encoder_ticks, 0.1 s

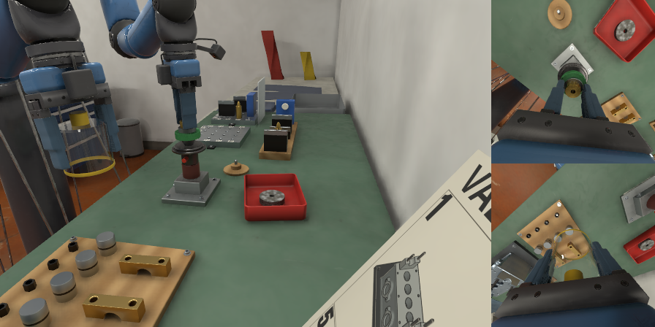R joints 24 -12 128 0 -107 0, 351 -334 180, 14 -6 -99, 40 92 0, 71. L joints -44 19 89 0 -108 -98, 419 -109 171, 1 0 -100, 61 -79 0, 35. Torso joints 845. Camera 672 -726 340, -19 91 -38, 98 19 -2
2319,1910,3503,2052,829,2045,71,1549,2268,3063,2045,816,927,35,845

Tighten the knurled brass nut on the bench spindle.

2318,1910,3503,2052,828,2045,59,1549,2269,3061,2045,817,927,16,845
